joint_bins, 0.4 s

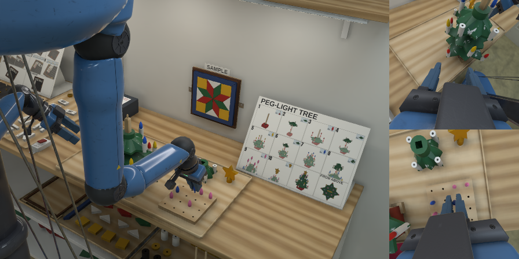R joints 13 -9 95 1 -61 -3, 455 -297 81, 41 -7 -91, -18 -98 0, 12. L joints 15 -16 113 44 -84 -74, 407 141 198, 36 -62 -70, -86 -50 0, 62. Torso joints 845. Base. Camera -604 -678 989, 80 30 -52, 37 -93 4

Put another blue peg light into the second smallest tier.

101 114 188 119 81 147 0 128 128 128 128 128 128 168 128 128 128 128
